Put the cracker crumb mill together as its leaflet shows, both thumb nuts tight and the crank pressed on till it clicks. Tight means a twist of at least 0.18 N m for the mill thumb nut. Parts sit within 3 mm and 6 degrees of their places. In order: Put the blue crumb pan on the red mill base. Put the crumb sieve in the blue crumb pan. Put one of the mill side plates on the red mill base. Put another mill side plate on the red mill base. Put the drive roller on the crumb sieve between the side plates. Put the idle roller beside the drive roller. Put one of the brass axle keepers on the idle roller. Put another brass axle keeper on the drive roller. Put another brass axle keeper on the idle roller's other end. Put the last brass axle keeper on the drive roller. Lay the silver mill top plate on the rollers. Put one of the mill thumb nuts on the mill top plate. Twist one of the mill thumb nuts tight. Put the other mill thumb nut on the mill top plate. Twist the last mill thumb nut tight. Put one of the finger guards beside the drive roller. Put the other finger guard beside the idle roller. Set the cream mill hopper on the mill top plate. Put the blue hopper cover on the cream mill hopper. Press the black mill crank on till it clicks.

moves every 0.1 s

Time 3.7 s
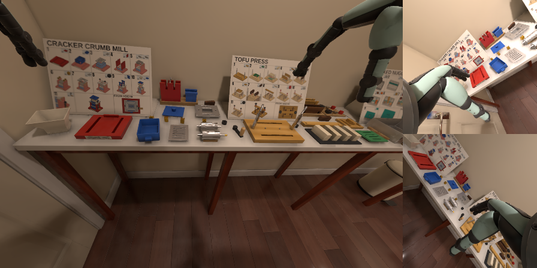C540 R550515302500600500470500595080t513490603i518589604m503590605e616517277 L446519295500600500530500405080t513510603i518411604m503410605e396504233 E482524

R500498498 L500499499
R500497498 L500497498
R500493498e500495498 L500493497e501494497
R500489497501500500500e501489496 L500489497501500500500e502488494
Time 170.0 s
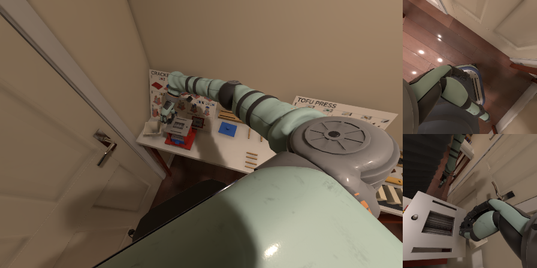C557 R460642360500600499433499426017t512523605i518552605m503554605e526577335 L437738245534551579525414544080t513510603i518411604m503410605e441626201 E471557

R500502499500499500500
R500501499
R501501499
R501501499
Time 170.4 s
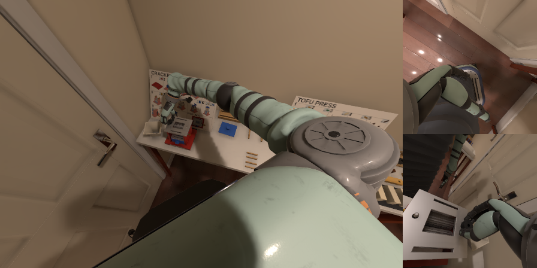C557 R460644360500600499433499425017t512523605i518552605m503554605e525578335 L437738245534551579525414544080t513510603i518411604m503410605e441626201 E471557

R501500499
R500499499501513500500
R500500499501534500500e546501513
R501500499500548500500t502512497
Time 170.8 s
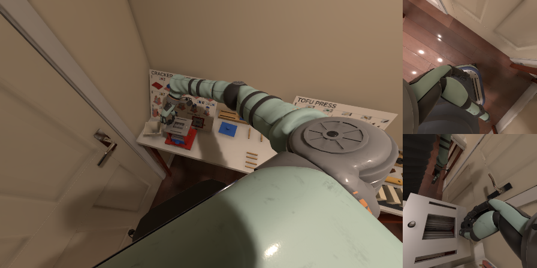C557 R460644360501600500417501444017t512523605i518552605m503554605e535578337 L437739245534551579525414544080t513510603i518411604m503410605e441626201 E471557

R502500499500554500500t502513496i499493498
R500499499500551501500t502515495i499492497m500494497
R500500499500543502500t501515495i499491497
R499500498500537502500e510500501
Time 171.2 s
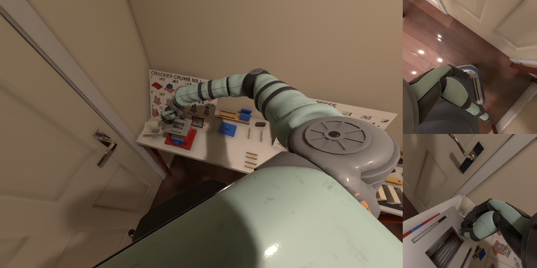C557 R459644360501600500401501515017t513524604i518553605m503554604e546570342 L437738245534551579525414544080t513510603i518411604m503410605e441626201 E471557

R499500497499540501500m501494498e511528491
R499499499500548501500
R499499500501553501500
R499499500502555500500
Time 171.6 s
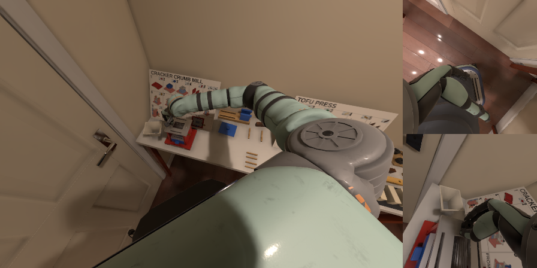C557 R459644360499600498434500575017t512524604i518552605m504554605e547582337 L437738245534551579525414544080t513510603i518411604m503410605e441626200 E471557

R499499500501555500500
R499499501501554500500e461521481
R499499501501554499500
R500499500501554499500
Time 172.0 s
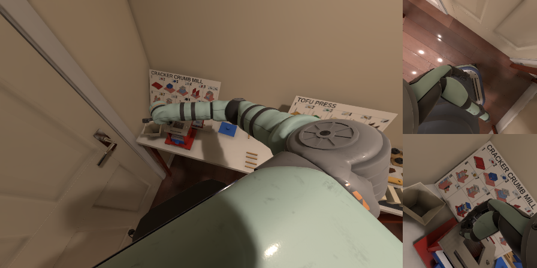C557 R459644361498600500511500599017t512523604i518552605m504554605e531592329 L437738245534551579525414544080t513510603i518411604m503410605e441626201 E471557

R501499499501539499500
R501499498501517498500t503515496
Re494498499
hold
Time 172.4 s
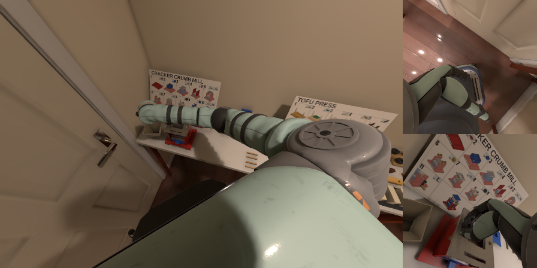C557 R459644361500600501545499589017t512524604i518552605m504554605e522593324 L437738245534551579525414544080t513510603i518411604m503410605e441626200 E471557

Rt503512497i499493498m500494498
Rt503515496i499492497
R501499499499501500500t502509498i500495499m500496499
R501498499499505500500t500501500i500499500m500499500
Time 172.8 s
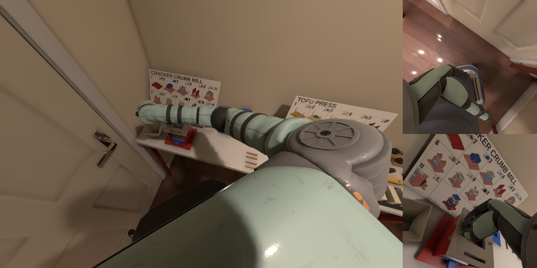C557 R459644361500600501546499589017t513524604i517553605m503554605e521593324 L437738245534551579525414544080t513510603i518411604m503410605e441626200 E471557

R502497498499506500500t499499500i500501500m500501500
Rt499498500m500501500
R501498499500494500500i500501499m500502499
R501498499500475500500t500497500i500502500
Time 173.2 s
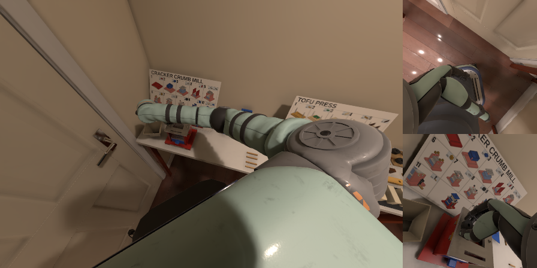C557 R460644361500600500547500588021t512522604i518555605m503557605e522593324 L437738245534551579525414545080t513510603i518411604m503410605e441626200 E471557

R501498499500459500500i500503500m501503500
R502499499500454501500e540488522
R502499499499453501500i500503500m500502500
R501498499499453500500t500499500
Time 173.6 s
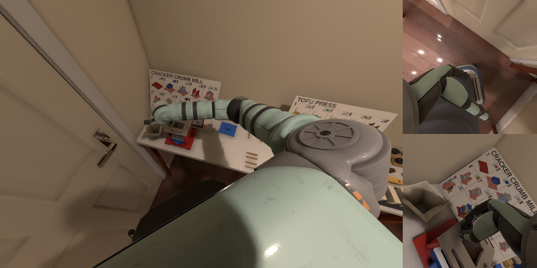C557 R459644361500600500482500598026t512520604i518558605m504559605e537589332 L437738245534551579525414544080t513510603i518411604m503410605e441626201 E471557

R501498499499452500500i500502500m499501500e532480516
R501498499499452501500
R501498499499453501500
R502498499499453501500
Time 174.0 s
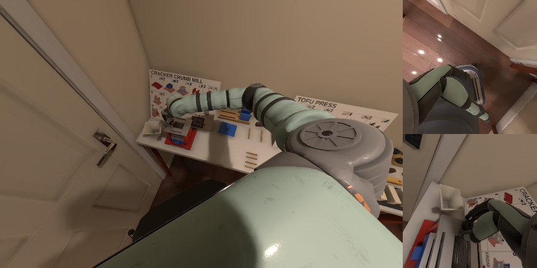C557 R459644360501600500421501562028t512519604i518560605m503560605e549580338 L437738245534551579525414545080t513510603i518411604m503410605e441626200 E471557

R502497500499453501500
R501497502500456501500
R500497502500457501500
R500497500499455501500
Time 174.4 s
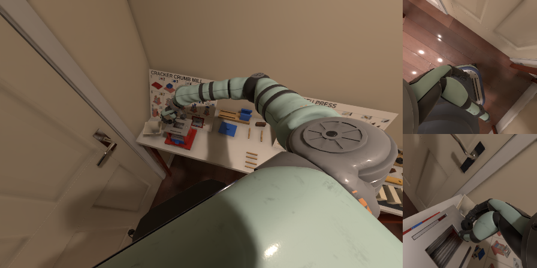C557 R460644360502600501400502498028t512519604i518560605m503560605e547575340 L437738245534551579525414545080t513510603i518411604m503410605e441626200 E471557

R500497499499454501500t500503500i500497500m500497500
R500497499499453500500t500505500i500495500m500496500
R500497499500457500500i500495500m500496500
R500498498500475500500t500504500i500495500m500496500
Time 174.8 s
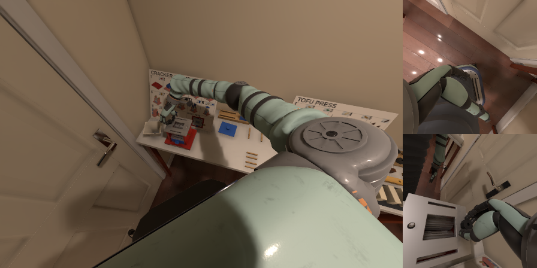C557 R460644360500600500425500434022t512522604i518556605m503557605e531579336 L437738245534551579525414545080t513510603i518411604m503410605e441626200 E471557

Rt500499500i500499500m500496500
Ri500501500m500496500
Rm500495500
Rt500502500i500498500m501500500
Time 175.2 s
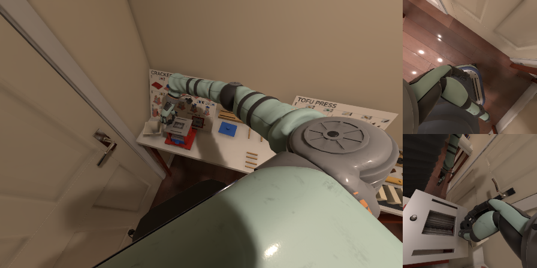C557 R460643360500600500429500430021t512520605i518556605m503553605e528579335 L437738245534551579525414544080t513510603i518411604m503410605e441626200 E471557

R500499500500505500500t501508499i500495499m501499500
R500499500500525500500t501510498i500494499m500499499
R500499499500544499500m500497499e548496511
R502499499501550500500t501510497i499494498m500497498
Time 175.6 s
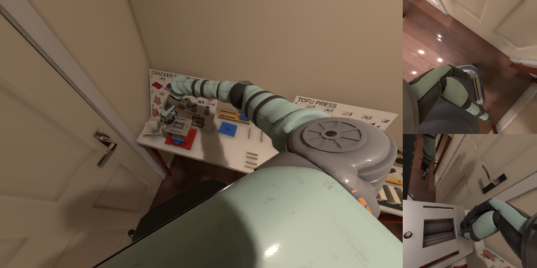C557 R460644361502600500409502459019t512523604i518554605m503553605e540578338 L437738245534551579525414544080t513510603i518411604m503410605e441626200 E471557

R502499499501550501500t502512497i499492498m500496498
R501499498500546502500t502513496i499491497
R499499497499542502500t502514496i499489497m500495498e512502500
R498499498499543501500t502515496i499489496e509527490
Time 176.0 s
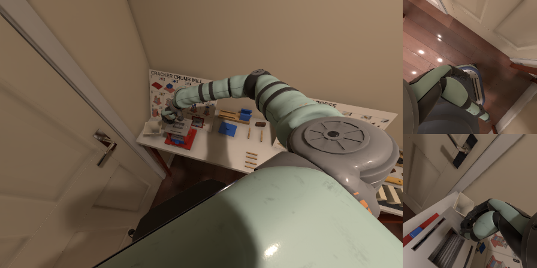C557 R460644360501600499404501528017t511523604i518554605m503553605e548573341 L437738245534551579525414544080t513510603i518411604m503410605e441626200 E471557

R499498499500548500500t504515496
R500498500501553500500
R499498500502555500500
R499498500502554500500
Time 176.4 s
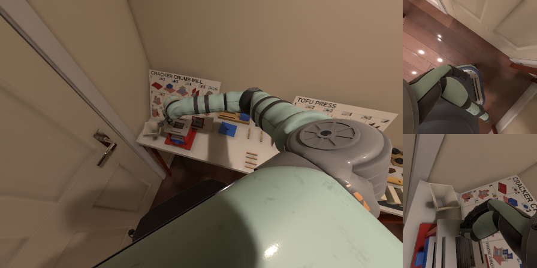C557 R459644361500600498451502587017t512523604i517554605m503553605e544586335 L437738245534551579525414545080t513510603i518411604m503410605e441626201 E471557

R499498500502554500500
R500498500501554499500
R500498500501554499500e451512476
R501498499501546499500t501510497i500494498m500497499e457501482
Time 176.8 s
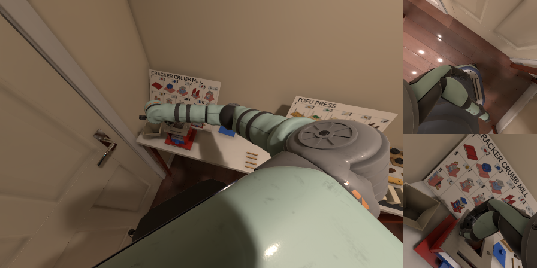C557 R459644361499600498521502598017t512523604i517554605m503553605e527594326 L437738245534551579525414544080t513510603i518411604m503410605e441626201 E471557

R501498499501525499500t500502500i500499500m500499500
Rt500499500i500501500m500501500
R501498499501501499500t501498500i500501500m500502500
R501498499501493499500t501498500i500502500m500502500
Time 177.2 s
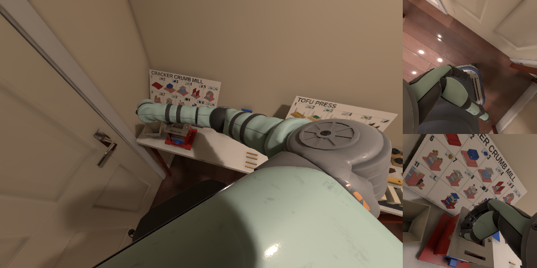C557 R460644361499600499551501586020t512521605i517555605m503554605e521593323 L437738245534551579525414544080t513510603i518411604m503410605e441626201 E471557

R501498499500474500500t501498500i500502500m500503500
R501498499500459500500t500497500i500503500m500503500
R501499499500454500500t500498500e540488522
R502499499499453500500m500503500
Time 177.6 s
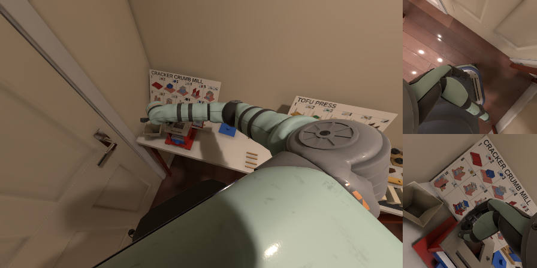C557 R459644361500600500500500600027t512519604i518558605m503558605e534591330 L437738245534551579525414544080t513510603i518411604m503410605e441626201 E471557

R502498499499453500500i500501500
R501498498499453501500i500501500e532480515
R501498498499452501500
R501498499499452501500m501500500
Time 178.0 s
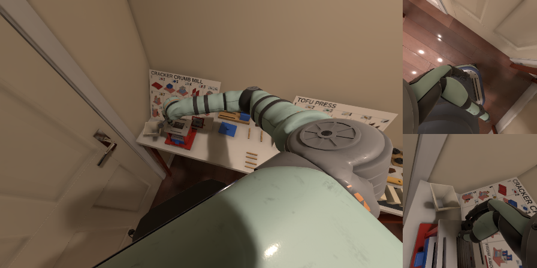C557 R459644360501600500434501575029t512518605i518559605m503560605e547582337 L437739245534551579525414544080t513510603i518411604m503410605e441626201 E471557

R502499499499453501500
R502498500499454501500
R501497501499456500500
R500496502499457500500
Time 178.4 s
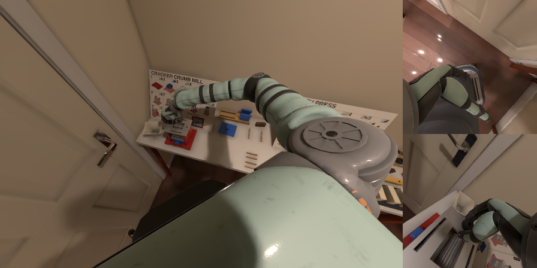C557 R460645360502600500401502515029t512518605i518560605m504560605e548574341 L437739245534551579525414544080t513510603i518411604m503410605e441626201 E471557

R499496500499455501500
R500497499499453501500t500504500i500497500m500497500
R501498499499453501500t500505500i500495500m500495500
R500498498499458501500t500505500
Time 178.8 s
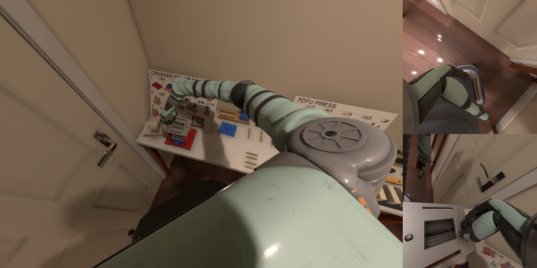C557 R460644361501600500415501447024t512521605i518558605m504557605e535579337 L437739245534551579525414545080t513510603i518411604m503410605e441626201 E471557

R500498498500475500500t500505500i500495500m500495500
Rt500499500i500501500m500495500
R501498499t500501500i500499500m499500500
Rt500508498i500495499m500499499
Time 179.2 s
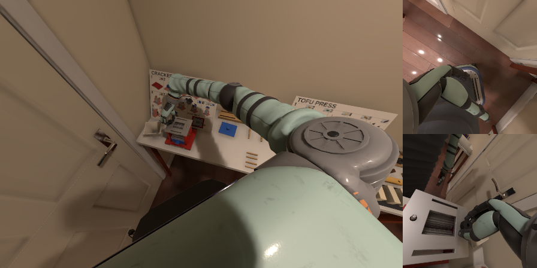C557 R460644360500600500429500430021t513521605i518556605m504554606e528579335 L437739245534551579525414544080t513510603i518411604m503410605e441626201 E471557

Rt501515496i500491497m500498498
R500498500500505500500t501510497i500495498
R500498500500525500500t501510497i500494498m500497499
R500499499501544499500t500511497m500496499
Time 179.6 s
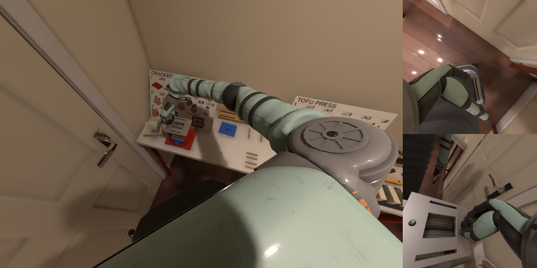C557 R460644360501600500418501443018t513524604i518554605m503555605e534579337 L437739245534551579525414544080t513510603i518411604m503410605e441626201 E471557

R502498499501550500500i499492498e545488512
R502498499500550501500t501513496i499491497m500494498
R501499499500546501500t502515496i499490497e517480508
R500499498500542501500e512502500
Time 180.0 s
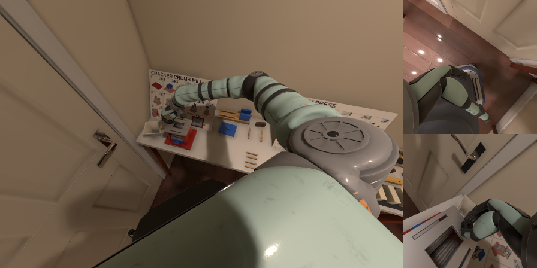C557 R460644361502600500401502513017t513524604i518553605m503555605e547572341 L437738245534551579525414544080t513510603i518411604m503410605e440626201 E471557

R499499498500543501500e510524491
R499499500500548501500
R500498500501553501500
R500498500501554500500
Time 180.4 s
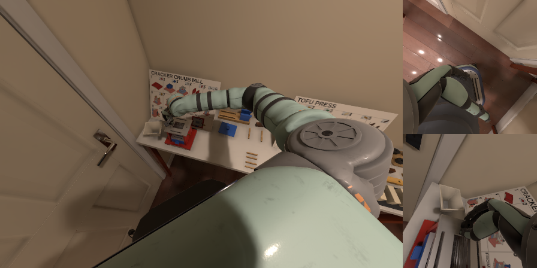C557 R459644360500600498434501575017t512524604i518553605m503554605e547583337 L437738245534551579525414545080t513510603i518411604m503410605e441626201 E471557

R500498500501554500500
R500498500501554499500
R500498500501554499500
R501498500501554499500e451512476
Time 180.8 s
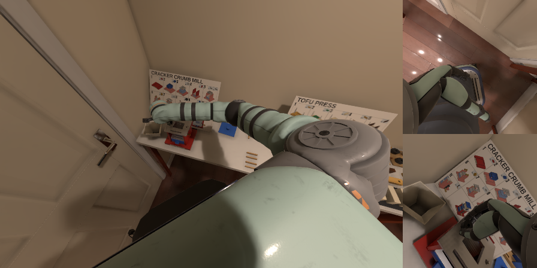C557 R459644361499600499511501599017t512524605i518553605m503554605e532593328 L437739245534551579525414545080t513510603i518411604m503410605e441626201 E471557

R501499499501545498500e457501482
R501498498501524498500
R501498498500507499500
hold
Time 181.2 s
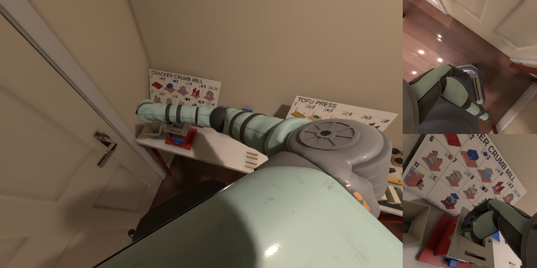C557 R460644361499600500551500586017t512524604i518553605m503554605e521593323 L437738245534551579525414545080t513510603i518411604m503410605e441626200 E471557

hold
hold
R501498498
R502498497
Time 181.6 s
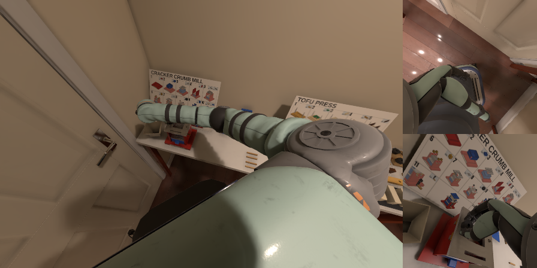C557 R460644361500600500550500586017t512524604i518553605m503555605e520593323 L437738245534551579525414545080t513510603i518411604m503410605e441626200 E471557

hold
R502498498
hold
hold
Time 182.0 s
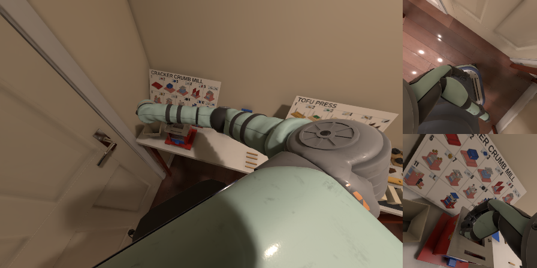C557 R460644361500600500550500586017t512524604i518553605m503555605e521593323 L437738245534551579525414544080t513510603i518411604m503410605e441626200 E471557

hold
Rt501508498i499495499m500497499
Rt500499500i500499500m500499500
R501498498500501500500i500501500m500501500
R501498498500497500500t500498500i500501500m500502500
R501498499500480500500t500498500i500502500m500502500
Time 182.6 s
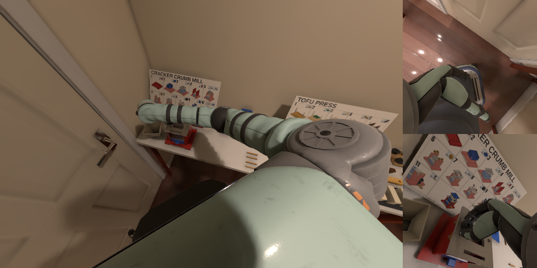C557 R460644360500600500545500589021t512522605i518556606m503557606e522593323 L437738245534551579525414544080t513510603i518411604m503410605e441626200 E471557

R501498499500463500500t500497500i500502500m500502500
R502499499500455500500t500496500i500504500m500503500e540488522
R502499499499453501500
R501499499499452501500
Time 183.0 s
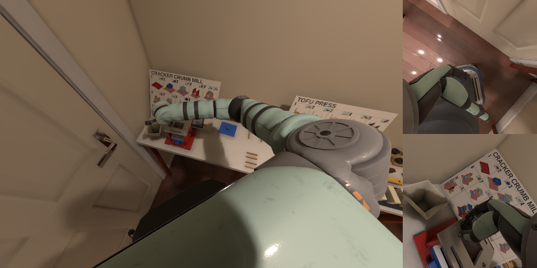C557 R460644360500600500479500598028t512519605i518560606m503560606e537589332 L437738245534551579525414544080t513510603i518411604m503410605e441626200 E471557

R501499499499452500500
R501498499499453500500e528478514
R501497499499453501500
R501498499499452501500
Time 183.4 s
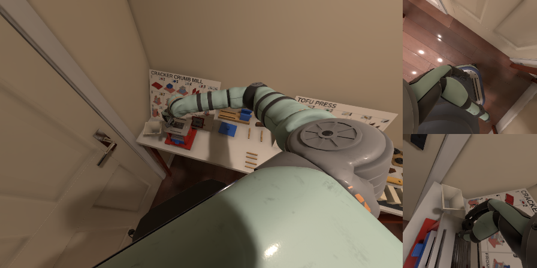C557 R460644359502600500419502559029t512518605i518560606m503560606e548581338 L437738245534551579525414544080t513510603i518411604m503410605e441626201 E471557

R501498499499453501500
R502497501499455501500
R501496502500457501500
R500496501500456501500
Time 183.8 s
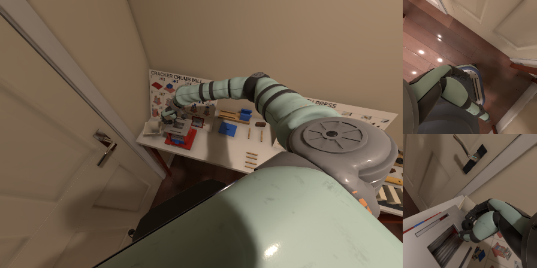C557 R460644360502600501400502494029t512518605i518560606m503560606e548574341 L437738245534551579525414545080t513510603i518411604m503410605e441626201 E471557

R500497499499454501500t500503500i500497500m501497500
R500497499499453501500t500507500i500494500m501494500
R500498499499454500500i500494500
R500498498500469500500t500506500i500493500m500494500
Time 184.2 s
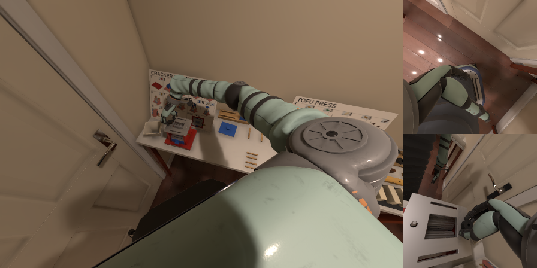C557 R460644360500600500426500433021t513522605i518555606m504556606e533579336 L437738245534551579525414545080t513510603i518411604m503410605e441626200 E471557

R500498498t500502499i500497499m500498499
Rt501509497i499495498m500498498
R502498499500500499500t501516495i499493497m500497498
Rt501519494i499491497m500496498
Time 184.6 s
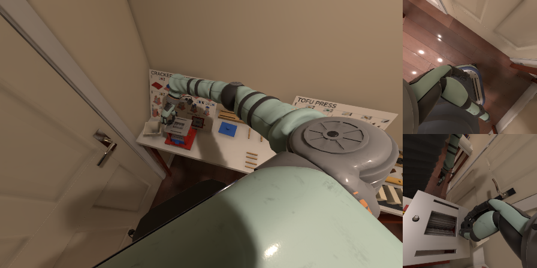C557 R461644360500600500429500430019t513523604i518554605m503555605e529579335 L437738245534551579525414544080t513510603i518411604m503410605e441626200 E471557

R500498499500502500500t501516496
R499498499500519500500t501511497i500494498m500496499
R500498499501540499500
R502498499501549499500t501513497i500492498e545490511
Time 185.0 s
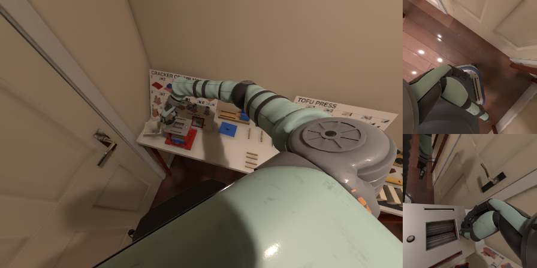C557 R460644360502600500411502454019t512523604i518554605m503555605e539579338 L437738245534551579525414544080t513510603i518411604m503410605e441626200 E471557

R502499499500550501500t501515496i499491497m501495498
R501499500500547502500t501516495i499490497m501494498
R500499498500542501500e512491504
R499499498500540501500e511517494
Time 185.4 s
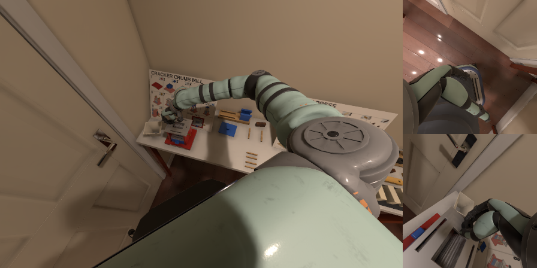C557 R460644360502600499405502530018t511524604i518554605m504556605e548572341 L437738245534551579525414545080t513510603i518411604m503410605e441626200 E471557

R500499499500545501500
R501498501501551500500
R501498501501554500500
R500498501501555500500
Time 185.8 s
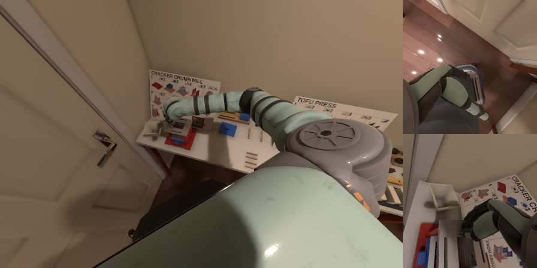C557 R460644360500600498453502588017t511524604i518553605m504556605e546584336 L437738245534551579525414544080t513510603i518411604m503410605e441626201 E471557

R500498501502554500500
R501498500502554499500t504515495
R501498500501554499500
R501498499500551499500t503512497i499494498m500494498e453506478
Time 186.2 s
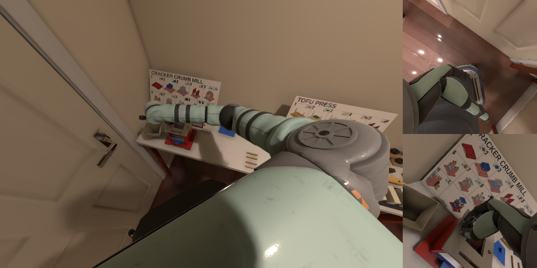C557 R460644361499600499523501597017t512525604i518553605m504556606e529594327 L437739245534551579525414545080t513510603i518411604m503410605e441626201 E471557

R502498498501533499500t500504499i500498499m500498499
R501498498501513499500t499499500i500501500m500501500
Rt499498500
R502498498500498499500t500498500i500501500m500501500
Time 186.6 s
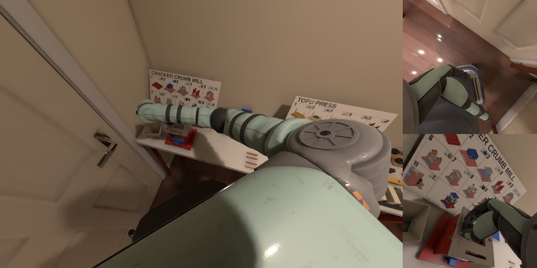C557 R460644360499600499551501586021t511523604i518555605m504558606e521593323 L437739245534551579525414544080t513510603i518411604m503410605e441626201 E471557

R502498499500482500500t500497500i500502500m500502500
R501499499500463500500t500496500i500503500m500503500e533493520
R501499499500455500500i500503500
R502499499500453500500
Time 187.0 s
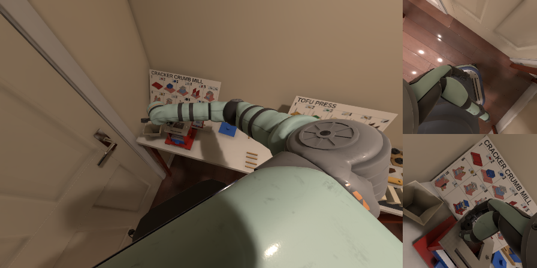C557 R460644360500600500499500600027t511520604i518558605m504561606e532591330 L437738245534551579525414544080t513510603i518411604m503410605e441626201 E471557

R502499499500452500500
R501498498499452500500t501499500i500501500m500500499e534480517
R501498498499453501500m500499499
R501498499499453501500
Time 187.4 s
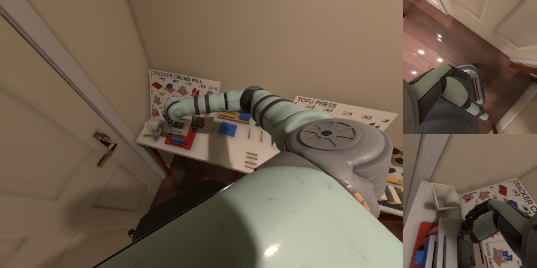C557 R460644360501600500433501574028t512519604i518559605m504560605e546583337 L437738245534551579525414545080t513510603i518411604m503410605e441626200 E471557

R501498499499452500500
R501498499499452500500
R502497500499455501500
R501496502499457501500i499501500
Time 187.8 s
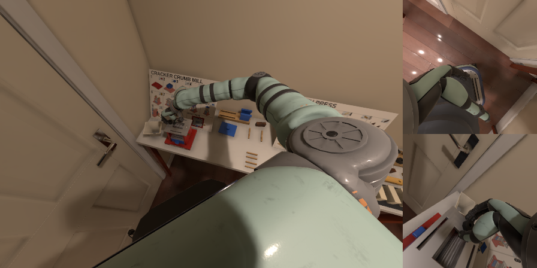C557 R460644360502600500401502513028t512519604i518559605m504560605e549573341 L437738245534551579525414544080t513510603i518411604m503410605e441626200 E471557

R500496502499456501500
R500497499499454501500i500499500
R500498498499453501500t501504500i500495500m500495500
R500498499499454501500
